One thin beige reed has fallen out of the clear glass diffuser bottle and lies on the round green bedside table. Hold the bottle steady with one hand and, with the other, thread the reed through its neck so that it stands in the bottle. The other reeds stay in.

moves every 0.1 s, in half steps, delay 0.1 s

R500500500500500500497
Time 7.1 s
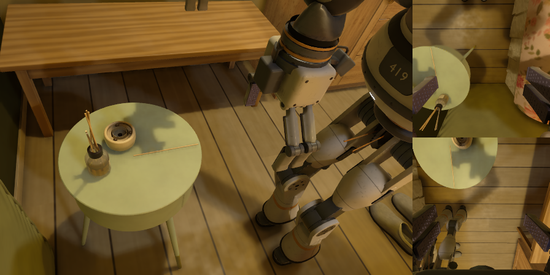C549 R501569408500600500469500595120e547508457 L536581324500600500531500405120e585491291

R497506494 L496502500504494500500
R493514485498500502490 L490506501510486499500
R485528469496500504500 L480514502520474498500
R478542456497500506493 L470520505528462500500
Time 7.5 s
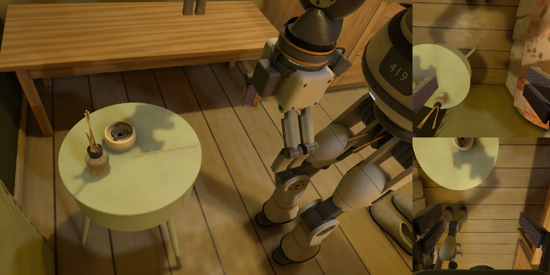C549 R500571406499600499469500595110e546508456 L535582324500600504537504407120e585492290

R475552448495498508500 L464522505534454501500
R473556444493498509492 L462524505538450501492
R475556444493498509500 L462524505538448499500
R473558444493500511492 L462524505540448499492
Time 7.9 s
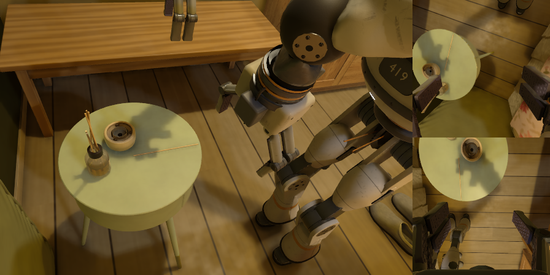C549 R495581396495600496468502595094e541510450 L528586325496596527564523427112e583499283

R473560444493500511500e473526464 L460522503538448501500
R473560446491500511491e475532466 L460524503538448501492e504528472
R475560448491498511500e477534466 L462524505538450501500e504550455
R473558448491498513491 L458520506538450501492e508556453
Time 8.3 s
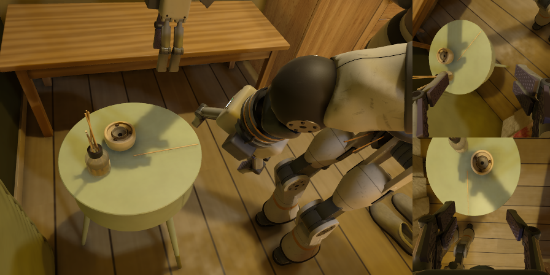C549 R489593385488599492467504594077e535515442 L520591326483586547585537462096e583507276

R475564448493498511500 L462524501538448501500e508564453
R476564450491500511489 L460522501538448501492e505558465
R478564452491500513500 L460522503538448501500
R478566452491500513490 L460524503540448501495
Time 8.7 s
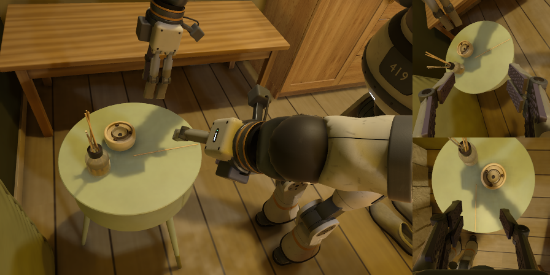C549 R484608374481597486466507594057e531523431 L511596327462570560591541509080e584521266

R478566454491498513500 L462522503540448501500
R478570458489498515500 L462524503538448501500
R481570462489498515500 L462522503538448501500
R483570461489498515500e493554468 L462522503538450501500
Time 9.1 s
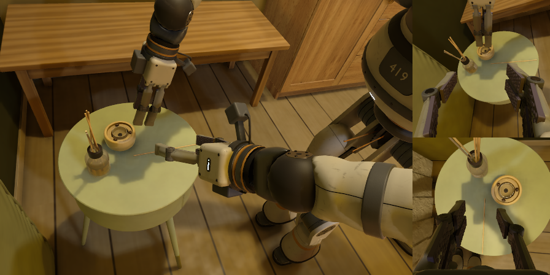C549 R480621365473594480465509593048e529531423 L503601328440555559580533551074e585534262

R483572465489498517500 L462522501538450501500
R483576471489500517500 L460522501538448501500
R488578477489500515500 L462522501538448501500
R490576481491498513500 L464522499536450501500
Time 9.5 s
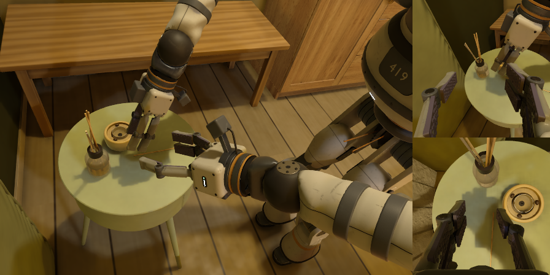C549 R477637359464590474463512592048e528543416 L495606328422541547556514581074e587553263

R493562489493498509500 L472518498530460501500
R495544494 L480512502522472500500
R498524500 L488504501512482501500
hold
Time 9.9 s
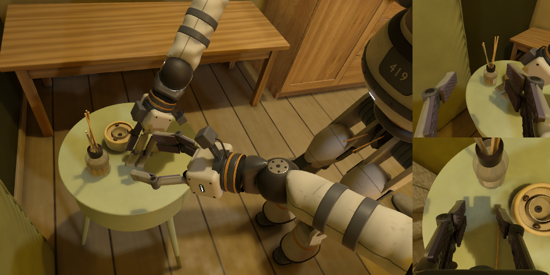C549 R476646357461588471462513591048e529549413 L490608328414535536538501592074e588563266

hold
hold
R498504500 L500500500
R498518500
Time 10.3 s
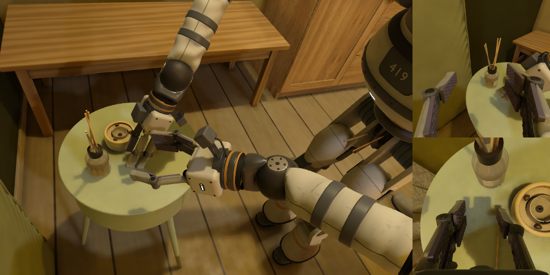C549 R476647357461587471462513592048e530551413 L490608328413534534536500593074e588565267

R498530500
R500534500
R500528500
R500518502
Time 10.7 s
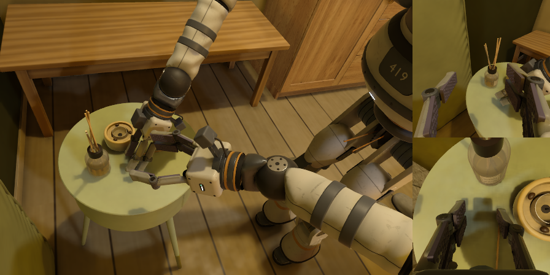C549 R476653357461588471462513591048e531556411 L490608328413534534536500593074e588565267

hold
hold
hold
hold
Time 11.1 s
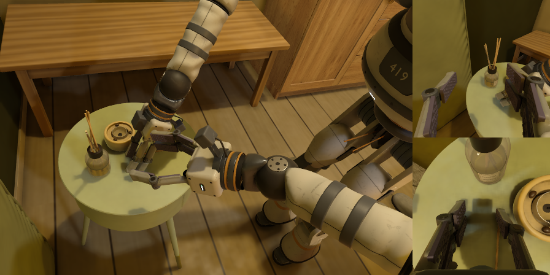C549 R476653358461587471462513592047e531556410 L490608328413534534536500593074e588565267

R506502501
R512502503
R527502508e496490520
R537502513
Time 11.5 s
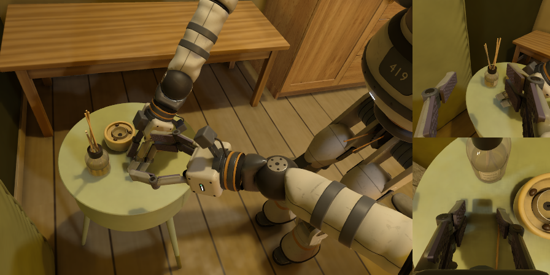C549 R478653358460587471462513591048e530555412 L490608328413534534536500593074e588565267

R544502516
R546502516
R545502514
R543502512
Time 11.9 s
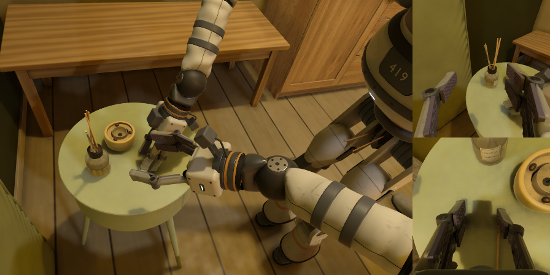C549 R486653361460587471462513592048e530554419 L490608328413534534536500593074e588565267

R535502511
R525500508500500498488
R519490508502500496500
R523480512505500492500
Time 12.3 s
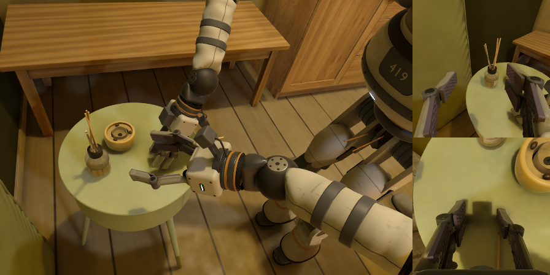C549 R492653363461587471462513592048e530554423 L490608328413534534536500593074e588565267

R546474526512502481500
R574478540521502470500
R593488550525502466500
R601498553527502464500
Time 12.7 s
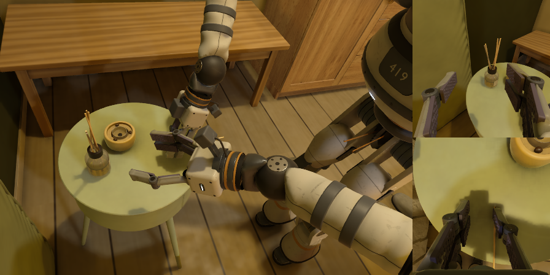C549 R505648370476595482465508593036e529543425 L490608328413534534536500593074e588565267

R601508555527504464500
R595512550525504464500e500496498
R574516540520502472500e500508502
R548514526511500483500
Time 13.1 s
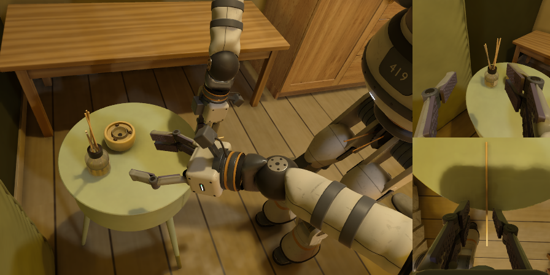C549 R521650379495600497468502595036e528541424 L490608328413534534536500593074e588565267

R523510512
R508504505
hold
hold
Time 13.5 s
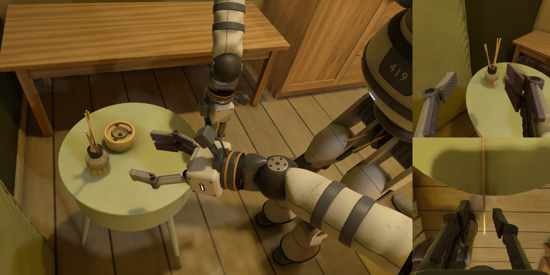C549 R526651381500600499468501595036e528542425 L490608328413534534536500593074e588565267

hold
R515508509502498500500 L496508504
R528516518502494500500 L493518511
R528524518500494500500 L486532519
R517524511500496500473 L482542524
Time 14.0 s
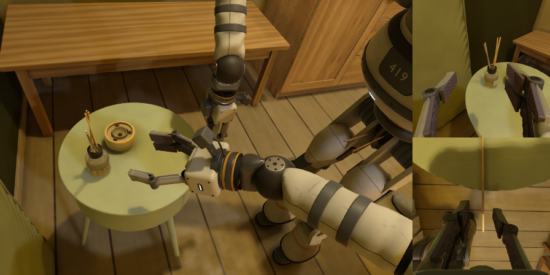C549 R529653383500600500465500594036e528543425 L489611329413534534536500593074e587567269

R506520503 L478548528
R502510500500500500470 L478548528
L478548528
R500498500 L478550526
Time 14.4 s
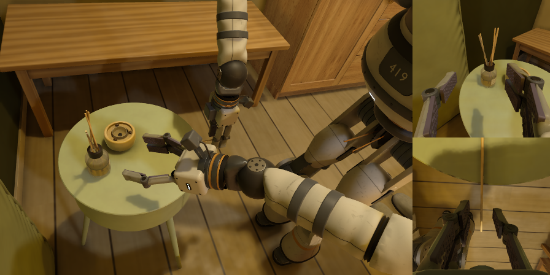C549 R530657384500600500464500593034e529545425 L484620335413534535537500593074e585576279

L476550526
R500498502 L476550526
R500496502 L476548526500500502500
R500492500 L476546524
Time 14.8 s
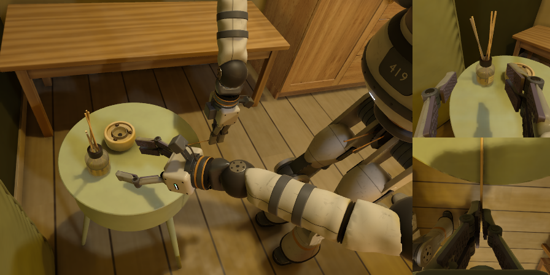C549 R530656384500600500464500593002e529545425 L479630340413534535537500593074e584584292

R500484500 L478542520
R500478500 L477532512498498500500
R500470500 L483534508
R500462500 L491536507500498498500
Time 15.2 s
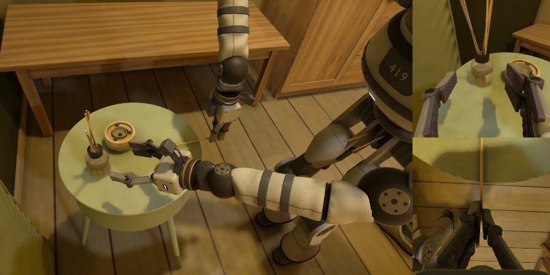C549 R530652384500600500465500593002e528541426 L474637344412534535537501593074e584589310

R502460500 L499534512
R500474500 L499512508
L499504506
hold
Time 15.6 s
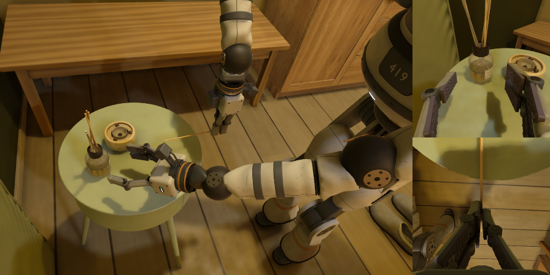C549 R530646384500600500464500593002e529537428 L474641345413534535537500593074e581587318

hold
R500498500
R498488498494506497500 L500500500
R494474497487514491500e508490541
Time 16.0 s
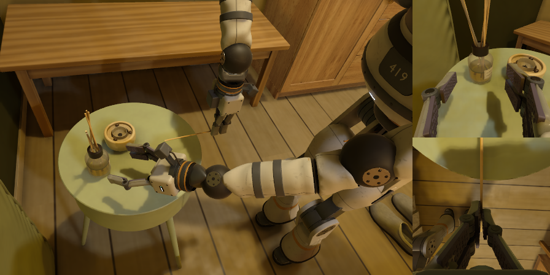C549 R530646384500600500464500593002e529537428 L473641345413534534536500593074e581586319

R488450495477526484500e514484571
R479432492468536477500e524484592 Le498496500
R469422489462542473500e533494600
R459422488459544471500
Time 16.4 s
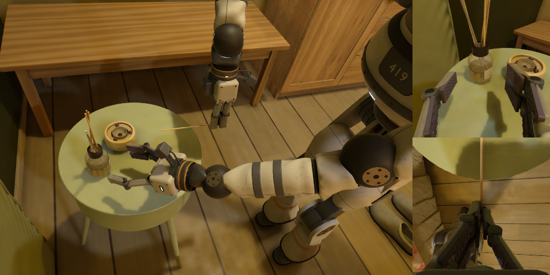C549 R527635383510598481485520597002e533534445 L474642345413534534536500593074e580585319

R453424488457544470500
R447426487457546470500
R440430485457546470500
R436434483457546470500
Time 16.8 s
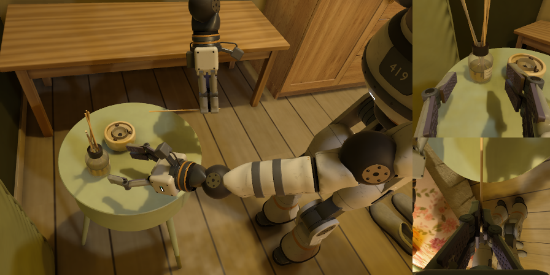C549 R518620380518585451521546586002e539537458 L473641345413534534536500593074e580585319

R432438484457546472500
R430440482455546472500
R428444480455546472500
R426450480457546472500
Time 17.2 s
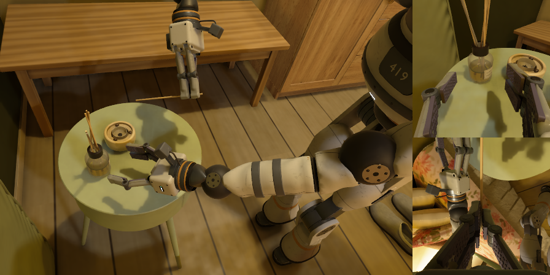C549 R504607377514563424555560559002e542543462 L473641345413534534536500593074e580585319

R426454480457548472500
R426456480457548470500
R428462480455548470500e506546497
R430466478455548472500e508550495
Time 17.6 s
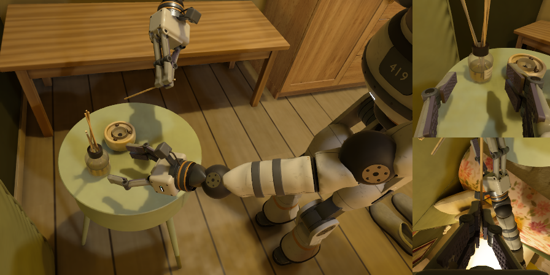C549 R492599373499541409577558526002e542548461 L473641345413534534536500593074e580585319

R436472475457548472500e507552493
R438472475457548472500
R444482475457548472500
R448486474457548472500
